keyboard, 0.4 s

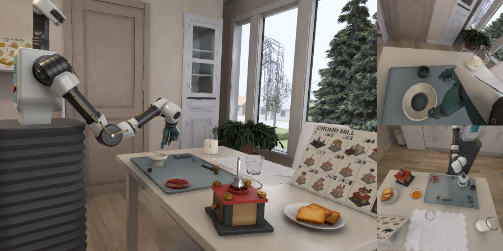R -117 278 1383, -24 97 5, 19 -1 98, 83, tips 15 -2 125, 24 95 126, 7 96 125, -10 40 66, -22 39 59. Base. Camera 1143, 0 12 99, 100 -3 0

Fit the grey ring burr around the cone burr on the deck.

> a44 f21 w80 q10 j3 x1
